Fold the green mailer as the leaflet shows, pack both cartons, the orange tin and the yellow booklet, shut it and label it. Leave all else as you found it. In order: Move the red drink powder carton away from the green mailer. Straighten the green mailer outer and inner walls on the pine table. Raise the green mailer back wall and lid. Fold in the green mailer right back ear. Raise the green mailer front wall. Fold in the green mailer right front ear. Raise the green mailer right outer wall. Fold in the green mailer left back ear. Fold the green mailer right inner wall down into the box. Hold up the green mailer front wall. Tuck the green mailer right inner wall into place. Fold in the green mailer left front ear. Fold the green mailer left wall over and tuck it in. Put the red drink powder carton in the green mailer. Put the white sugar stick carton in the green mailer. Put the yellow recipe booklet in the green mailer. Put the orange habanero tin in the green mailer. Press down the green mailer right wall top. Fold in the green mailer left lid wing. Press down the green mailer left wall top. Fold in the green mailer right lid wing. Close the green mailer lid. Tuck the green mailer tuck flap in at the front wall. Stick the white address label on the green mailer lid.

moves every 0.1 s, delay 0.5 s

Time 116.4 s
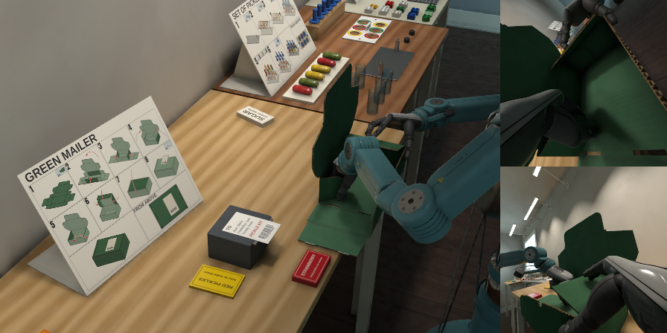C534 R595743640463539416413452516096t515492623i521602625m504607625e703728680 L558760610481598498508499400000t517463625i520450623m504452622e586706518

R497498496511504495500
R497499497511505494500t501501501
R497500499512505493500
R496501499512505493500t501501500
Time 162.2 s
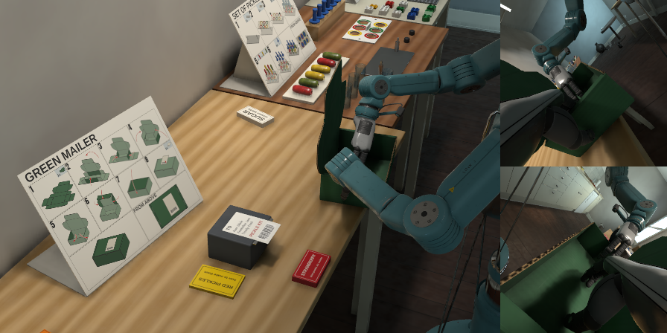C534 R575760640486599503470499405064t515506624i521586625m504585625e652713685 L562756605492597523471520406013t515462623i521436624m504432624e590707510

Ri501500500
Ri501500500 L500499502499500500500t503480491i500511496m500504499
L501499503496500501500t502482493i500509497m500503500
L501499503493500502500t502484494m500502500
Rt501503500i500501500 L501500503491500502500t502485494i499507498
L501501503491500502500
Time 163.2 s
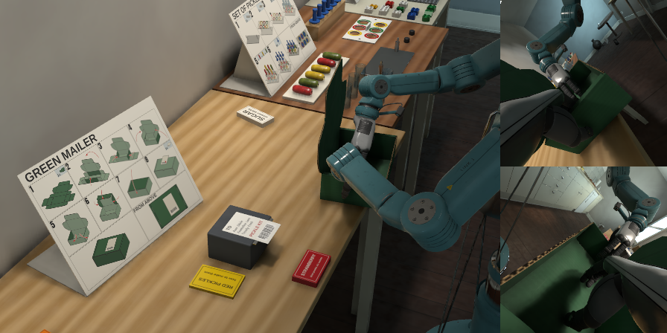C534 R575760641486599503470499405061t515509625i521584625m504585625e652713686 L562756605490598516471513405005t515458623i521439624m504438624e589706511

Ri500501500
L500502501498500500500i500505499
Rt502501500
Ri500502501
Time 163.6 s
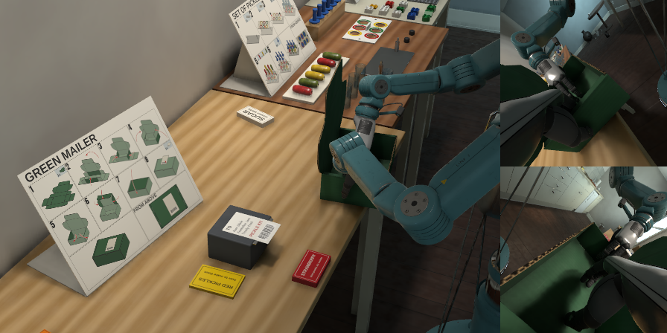C534 R575760641486599503470499405061t515509625i521585625m504585625e652713686 L562756605486599503471499404005t516459623i521439623m504438623e586705515

R501499501 Lt502482492i499509497m500503499
R501479501 L500501500t503476488i499513495m501505498
R499457500t500499500
R500446500t499499500i500499500 L500500500t503476488i500515495m500506498
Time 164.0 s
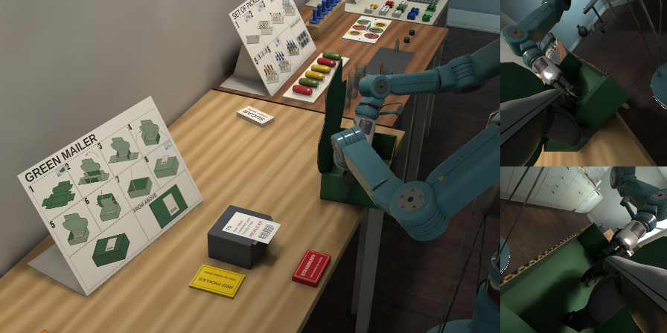C534 R575760641486599503470499405061t515509624i521585625m504585625e652713686 L562756605485599497471493405005t515459623i521439624m504438624e584704518

R503450507498501499500 L496500503
R508461522496505497500t499499500 L484500510
R514472536495508495500 L475500517500499500500
R518482545494509494500 L471500519
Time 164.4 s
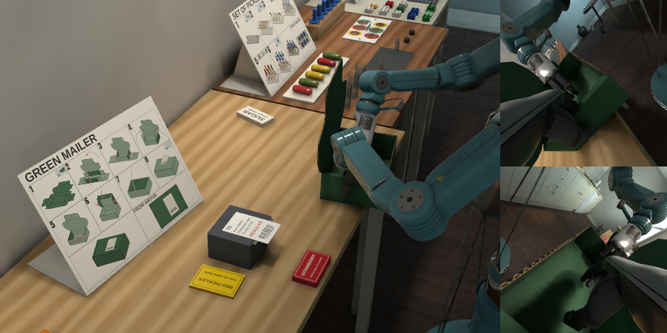C534 R575754641487599504470499405061t516510624i521587626m504585625e652712687 L562756605485599497471493405004t516458623i521439624m504438624e584704518

R519487548493510494500 L471500519
R518490549495511495500 L471500518
R517490549497512497500 L472500518
R516491550498513499500 L476500516500499501500
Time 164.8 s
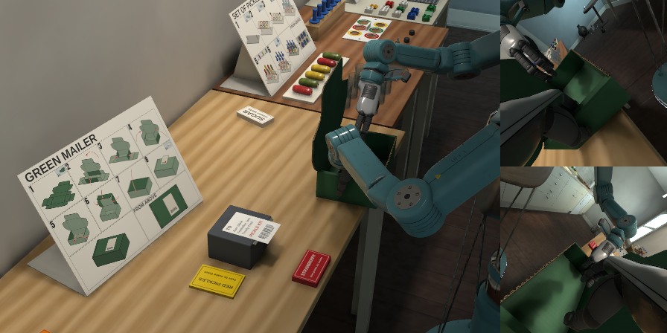C534 R577735647489599501465497406062t516509624i521586626m504585625e651706693 L558756608485599497471493405004t515458623i522440624m504438624e583704520

R513492543499511500500 L483500512
R507496523 L492500506
R501499506500502500500 L497500501
hold
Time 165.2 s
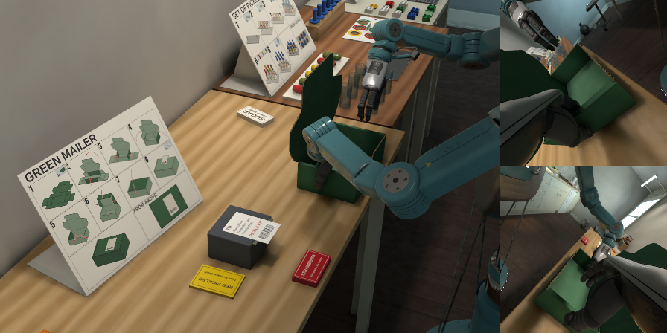C534 R586729667496600494451493413062t515508624i521586626m504585625e662703703 L546756616486599497471493404004t514458623i522441624m504437624e580703533

R500500499500500500500
Lt506475488i498513495m501508497
hold
hold
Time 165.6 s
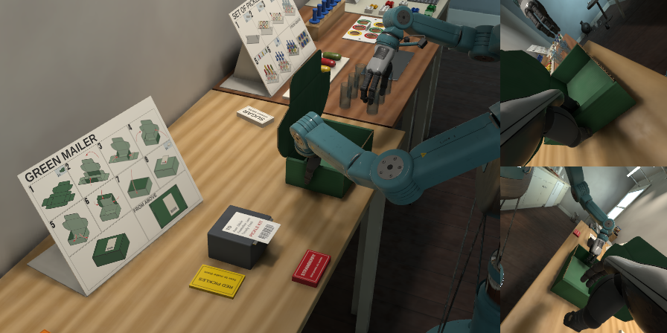C534 R590726681495600493441491420062t515508624i521586626m504585625e672700710 L540756620485599497472493404004t514458623i522440624m504437624e578701542

hold
R506501522502505501500t500495500i500505499m500505500 Lt504485494i500508497m500505498
R511503543504510501500t500489500i500510499m500511500 L500499500t501497499i500501500m500501500
R514504553504512501500t500486500i500512500m500513500 L500498500t500501500i500499500m500499500
R514504553504513501500i500509500 L500494500500501499500t500501500i500498500m500498500
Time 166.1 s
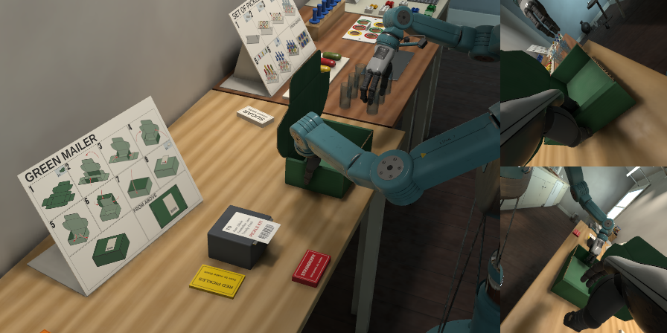C534 R590726681495600493440491420062t515508624i521586626m504585625e672700710 L539756620485599497472493404005t514458623i520440624m505437624e578701541

R513503552505513501500 L501477501500505495500t500501500i500498500m500498500
R513503552505512501500t500499500 L502460500501510491500t500502500i500498500m500497500
R513504553504512501500 L500453493501509490500t501512500i500492500m500493500
R513504552504513501500 L497458483501505491500t501519501i500485501m500487501e489479494
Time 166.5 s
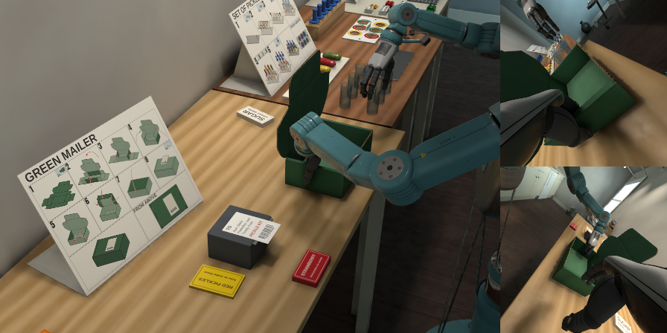C534 R593727693493600497433493426077t515501625i521593625m504593625e677699712 L540755620485599497472493404007t514460624i520440624m505437624e578701541

R513503551505513500500 L491470468500498494500t501522501i500481501m500483501e493486477
R512503552505512500500 L487482457500491497500t500521500i501481501m500481501e499494463
R512504552505512501500 L490490457500485499500t500520500i501482500m500482500
R512503552505513501500 L496492465500481500500t500519500i500486501m500483500
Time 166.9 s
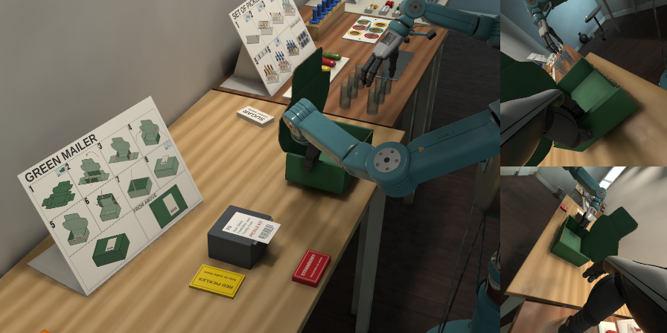C534 R599729715492600504421496439091t515493624i521600625m504599625e687695716 L540744620493600499463497407012t514462624i520437624m505433624e575697543

R514503552505513501500 L504496475500478500500i500490500m500490500
R512503548505511501500 L509498484500476500500i500497500m500497500
R507502530503507500500 L513500490500474500500i500501500m500502500
R502501511 L515501494500473500500i500502500m500503500
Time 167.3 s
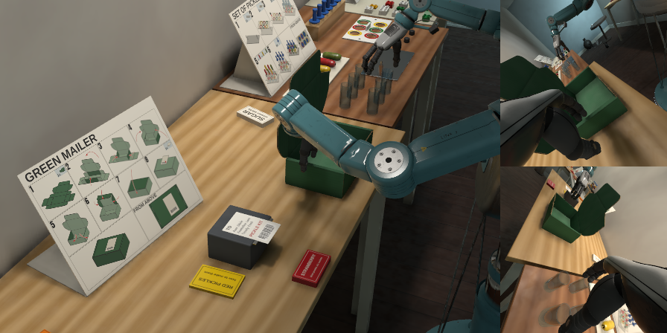C534 R604730738493599512411499455091t515493624i521600625m504599625e692692718 L537732605500600500469500405060t515488625i521414626m505412626e573691534

L517501496500473499500
R500500499501500500500 L519501497500473499500
L519502498500472500500
L517502498500474500500
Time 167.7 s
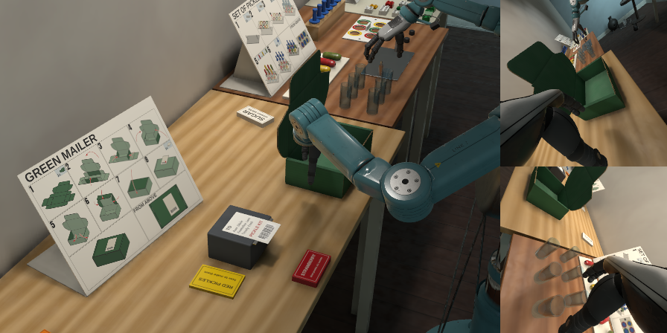C534 R610731759494598519404500471091t515493624i521600625m504599625e692689719 L539730596499600500502500400087t515503625i521402626m505400626e577692517

L511500499501484499500
L504500500501494499500
L500501500500499500500
hold
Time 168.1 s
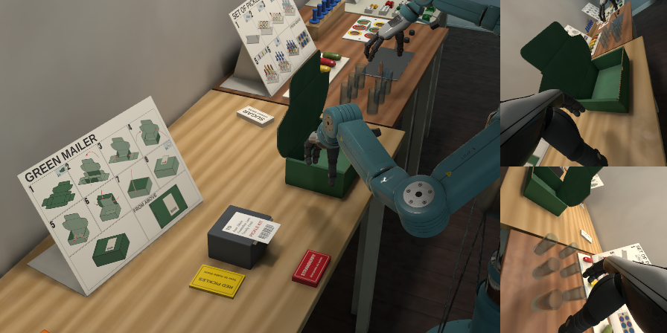C534 R610731760494598520404500472091t515493624i521600625m504599625e692689719 L546731594500600499541499409085t515504625i521404626m505403626e582693507

hold
B500500501
B503499508
B508498520
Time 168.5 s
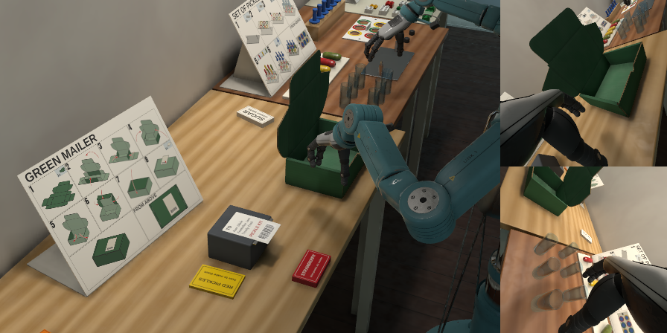C534 R610731760494598520404500472091t515493624i521600625m504599625e692689719 L550731594500600500558500419085t515504625i521404626m505403626e585695505

B514497535
B519496548
B523495558
B526495565
B528495569
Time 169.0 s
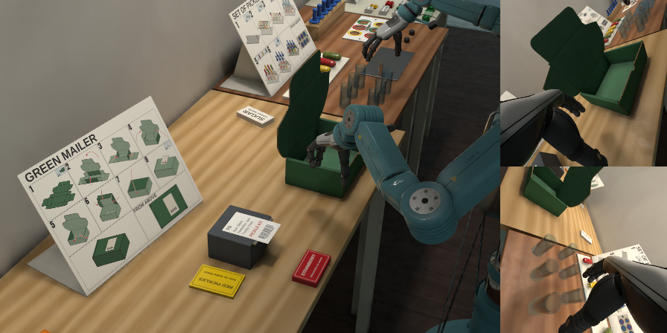C534 R607731759494598520405500470091t515493624i521600625m504599625e691689719 L549731592500600500560500420085t515504625i521404626m505403626e585695505

B528494570
B527494569
B525495564
B522496556
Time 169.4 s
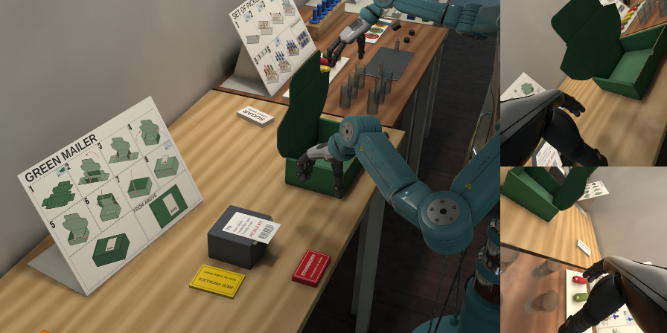C534 R573731751491598519411500455091t515493624i521600625m504599625e666689724 L543731577500600500572500430085t515504625i521404626m505403626e591695497

B518496545
B513497533
B507499519
hold
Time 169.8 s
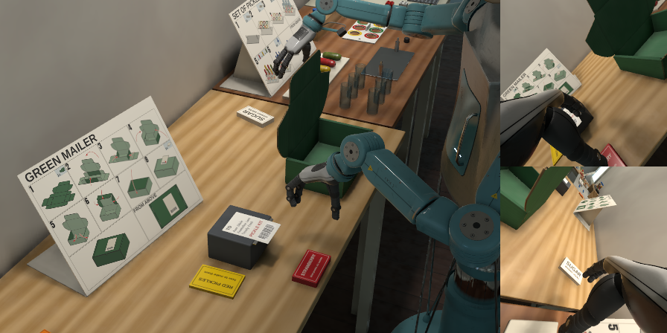C534 R530732732487598516422500437091t515493624i521600625m504599625e626689726 L538731555500600500585500447085t515504625i521404626m505403626e602695488

hold
hold
hold
hold
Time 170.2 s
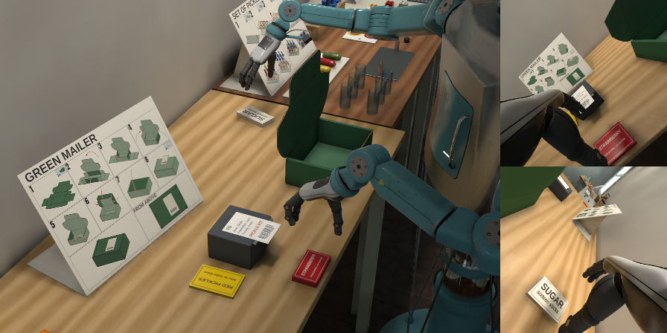C534 R507732716485598514431500428091t515493624i521600625m504599625e600689721 L537731542500600500591500458085t515504625i521404626m505403626e611695483

hold
hold
hold
R500513500 L498513499
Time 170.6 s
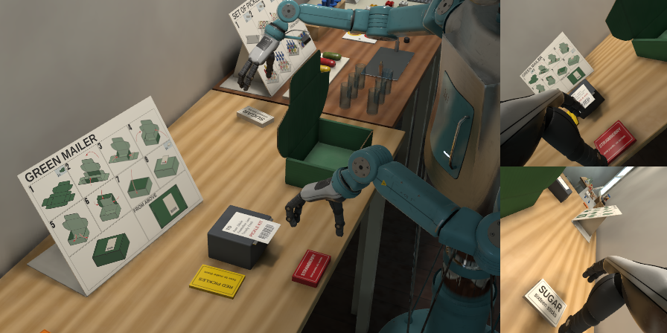C534 R507731716485598514431500427091t515493624i521600625m504599625e598689721 L538731541500600500591500459085t515504625i521404626m505403626e612695482

R501526499500501500500 L497526498
R501532499 L498532499
R500530500 L499530500
R500519500 L500519500
L500507500
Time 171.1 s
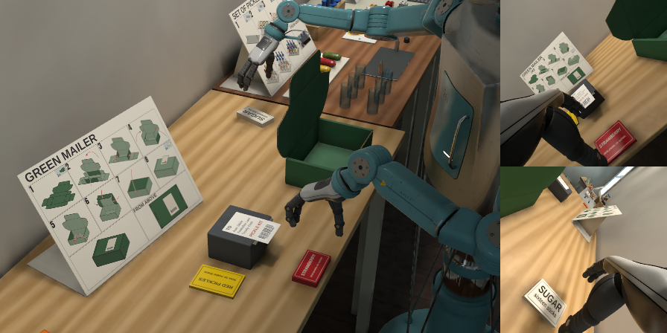C534 R506732716485598514431500427091t515493624i521600625m504599625e598689721 L537732541500600500591500459085t515504625i521404626m505403626e612695482

R500500500
R500500500
hold
hold
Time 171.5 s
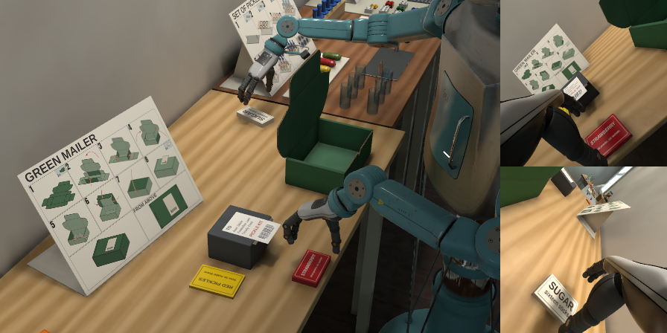C534 R507745716485598514431500428091t515493624i521600625m504599625e598694719 L537744541500600500591500459085t515504625i521404626m505403626e614700484

R498518501t500505500i500495500m500495500 L499514500t500496500i500503500m500504500
R496535502500499500500 L498527500
R497538501i500495500m500495500 L498529500m500504500
R499530500t500504500i500495500m500495500 L499524500t500497500i500502500m500505500
R501517500t500504500i500495500m500495500 L501520500t500497500i500503500
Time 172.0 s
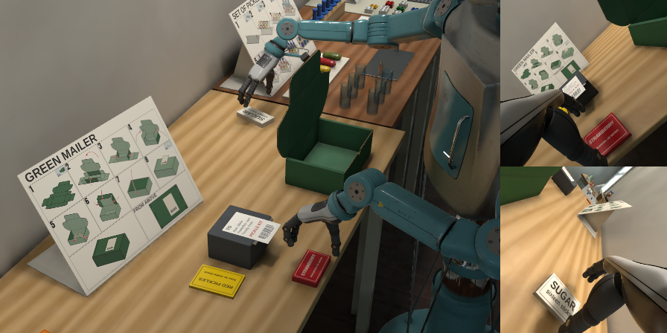C534 R507745715485598514431500428091t515493624i521600625m504599625e598694718 L537745541500600500591500459085t515504625i521404626m505403626e614700484

Rt500504500i500495500m500495500 L501518500t500497500m499505500
R500501500t500504500i500495500m500495500 L500511500t500497500i500502500m499505500
Rt500504500i500495500m500495500 Lt500497500i500502500m500505500
Rt500504500i500495500m500495500 Lt500497500i500502500m500505500
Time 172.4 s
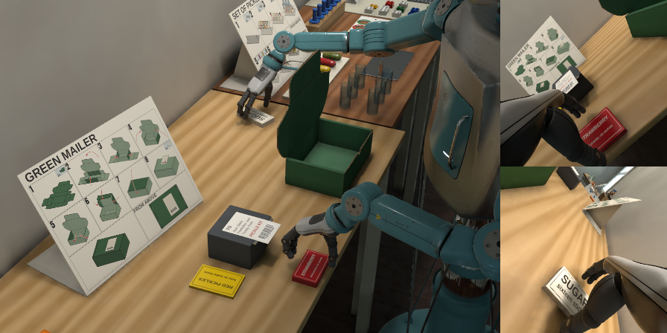C534 R506758716485598514431500427080t515499625i521594625m504594625e595698714 L536755541500600500591500459078t515500625i521407626m505407626e615703486

Rt500504500i500495500m500495500 L500500500t500497500i500502500m500505500
Rt500504500i500495500m500495500 Lt500497500i500503500m500505500
Rt500504500i500495500m500495500 Lt500497500m500505500
Rt500504500i500495500m500495500 Lt500497500i500503500m500505500
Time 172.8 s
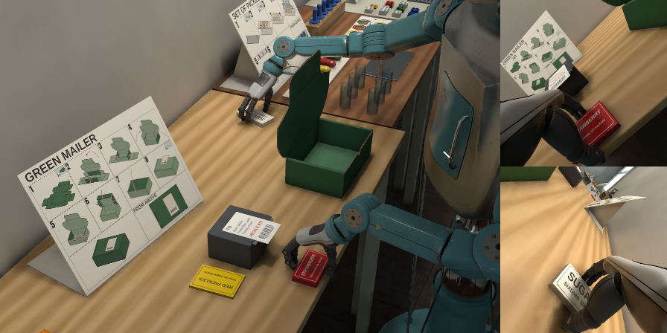C534 R506761716485598514431500427068t515504625i521587625m504588625e595700712 L536761541500600500591500459069t515496625i521410626m504414626e616706488

Rt500504500i500495500m500495500 Lt500497500m500502500
Rt500504500i500495500m500495500 Lt500501500i500503500m500500499
Ri500498500m500499500 Li500503500
Rt500511499i500494499m500498499
